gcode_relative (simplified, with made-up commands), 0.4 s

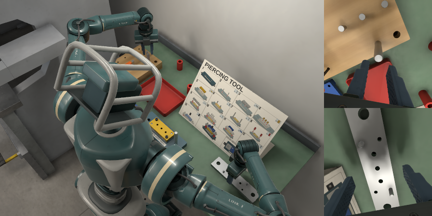R 323 -331 57, 0 -1 -100, -99 13 0, 76. L 542 349 163, 0 -1 -100, 69 -72 1, 28. Base. Camera -225 -448 1160, 44 41 -80, 66 -75 -2

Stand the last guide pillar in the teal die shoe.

T2 G91 G1 X5.6 Y8.5 Z-30.8
